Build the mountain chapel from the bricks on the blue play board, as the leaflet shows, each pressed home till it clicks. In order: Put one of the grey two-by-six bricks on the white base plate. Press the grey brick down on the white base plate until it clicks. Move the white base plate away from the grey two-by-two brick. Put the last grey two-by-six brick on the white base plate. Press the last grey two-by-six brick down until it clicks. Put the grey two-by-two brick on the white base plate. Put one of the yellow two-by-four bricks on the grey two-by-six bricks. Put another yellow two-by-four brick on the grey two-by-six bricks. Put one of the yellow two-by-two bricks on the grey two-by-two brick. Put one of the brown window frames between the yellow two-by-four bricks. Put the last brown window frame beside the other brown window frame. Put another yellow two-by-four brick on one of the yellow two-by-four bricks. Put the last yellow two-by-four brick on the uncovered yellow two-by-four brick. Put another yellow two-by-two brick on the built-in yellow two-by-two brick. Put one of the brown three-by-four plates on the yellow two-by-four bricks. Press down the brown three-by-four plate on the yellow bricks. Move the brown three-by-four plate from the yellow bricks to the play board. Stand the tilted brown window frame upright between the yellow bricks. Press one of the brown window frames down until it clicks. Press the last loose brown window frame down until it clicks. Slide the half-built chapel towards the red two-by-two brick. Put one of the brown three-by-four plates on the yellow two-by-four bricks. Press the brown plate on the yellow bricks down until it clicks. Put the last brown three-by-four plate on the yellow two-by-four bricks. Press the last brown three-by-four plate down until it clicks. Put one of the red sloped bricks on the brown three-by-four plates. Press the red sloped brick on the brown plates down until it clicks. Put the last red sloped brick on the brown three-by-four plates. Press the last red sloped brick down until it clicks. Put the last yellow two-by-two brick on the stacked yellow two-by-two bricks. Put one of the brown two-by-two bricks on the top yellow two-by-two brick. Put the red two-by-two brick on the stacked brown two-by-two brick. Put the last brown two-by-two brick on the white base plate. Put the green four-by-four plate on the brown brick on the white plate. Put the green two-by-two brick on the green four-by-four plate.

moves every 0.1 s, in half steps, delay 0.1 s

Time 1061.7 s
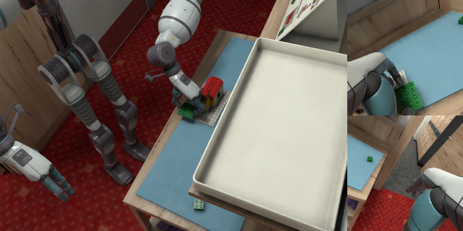C552 R381708363500600500578500438119t521486652i530630654m506630655e248659400 L484756456495599489412501547033t523479639i524406640m509445580e505674579

L501506502
L501506502
Lt500481496m500500499
hold
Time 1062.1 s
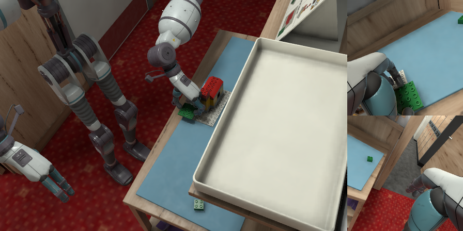C552 R381708363500600500578500438119t521486652i530630654m506630655e248659400 L484757456495599489412501548033t523479639i524406640m509445579e505674579

hold
L504506505
L508504508
L508504508500500500500
hold
L503506503
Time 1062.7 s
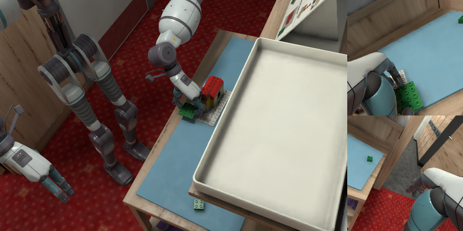C552 R381708363500600500578500438119t521486652i530630654m506630655e248659400 L484757457495599489412501548033t523479639i524406640m509445579e505674580

L503508501
L503512501
L501518502
L501524502
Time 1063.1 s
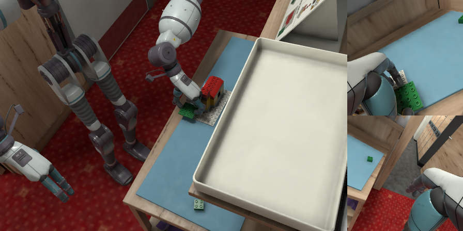C552 R381708363500600500578500438119t521486652i530630654m506630655e248659400 L484757457495599489412501548033t523479639i524407639m509445579e505674580

L501528502t502480494i502517496
L502528504
hold
L503522501e500502500
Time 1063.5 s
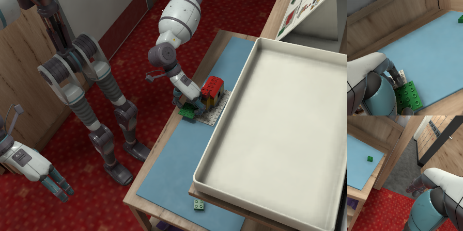C552 R381709363500600500578500438119t521486652i530630654m506630655e248659400 L484757457495599489412501548034t523479637i524406639m509445579e505674580

L503518501e502500499
L503514501
L503510501
hold
